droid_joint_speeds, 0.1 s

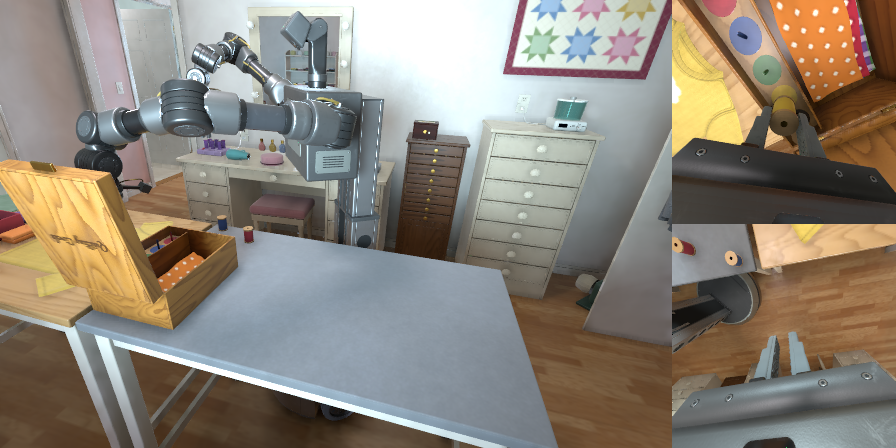R joints 137 42 -122 124 -73 29 107, 429 -300 332, 0 1 -100, 87 -50 0, 15. L joints 101 18 -121 62 -70 23 147, 651 255 160, 0 -1 -100, -20 98 -1, 35. Torso joints 779. Base. Camera 375 1159 590, -30 -85 -42, -95 32 3

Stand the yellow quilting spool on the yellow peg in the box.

[0.00, 0.00, 0.00, 0.00, 0.00, 0.00, 0.00, 0.86, 0.02, 0.07, -0.04, 0.22, 0.17, -0.12, 0.18, 0.75, 0.000, 0.000, 0.000, 0.00]
